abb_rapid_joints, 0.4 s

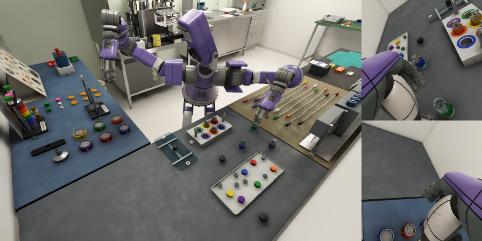R joints 54 118 23 91 -64 90 -169, 402 -418 307, 0 0 -100, 100 0 0, 96, tips 15 -12 123, 21 106 124, 4 106 125, -13 107 122. L joints 139 91 -74 129 106 -75 5, 407 273 95, 0 -1 -100, -80 60 0, 50, tips 15 -14 124, 23 -79 125, 6 -79 125, -10 -40 66. Torso joints 253. Base. Camera 1146 -97 672, -77 -3 -64, -5 100 1
T_ROB_R: MoveAbsJ [54.1,118.1,22.6,90.7,-63.7,90.1,-168.9], vmax, fine, tool0;
T_ROB_R: g_MoveTo 96.0;
T_ROB_R: Set_thumb [14.9,-12.0,123.1];
T_ROB_R: Set_index [21.1,105.6,124.2];
T_ROB_R: Set_middle [3.9,106.3,125.3];
T_ROB_R: Set_ring [-12.6,106.7,121.6];
T_ROB_L: MoveAbsJ [139.2,90.7,-73.7,129.0,106.0,-74.9,4.9], vmax, fine, tool0;
T_ROB_L: g_MoveTo 49.8;
T_ROB_L: Set_thumb [14.9,-14.5,124.2];
T_ROB_L: Set_index [23.4,-79.0,125.0];
T_ROB_L: Set_middle [6.4,-79.5,125.1];
T_ROB_L: Set_ring [-10.0,-40.2,65.5];
Set_torso [252.5];
Set_base [0.0,0.0,0.0];

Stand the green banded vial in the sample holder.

T_ROB_L: MoveAbsJ [138.2,91.3,-74.2,130.5,105.0,-73.6,5.4], vmax, fine, tool0;
T_ROB_L: g_MoveTo 43.2;
T_ROB_L: Set_thumb [14.9,-19.5,124.2];
T_ROB_L: Set_index [23.4,-75.0,125.0];
T_ROB_L: Set_middle [6.4,-74.5,125.1];
T_ROB_L: Set_ring [-10.0,-40.2,65.6];
Set_base [0.1,0.0,0.0];
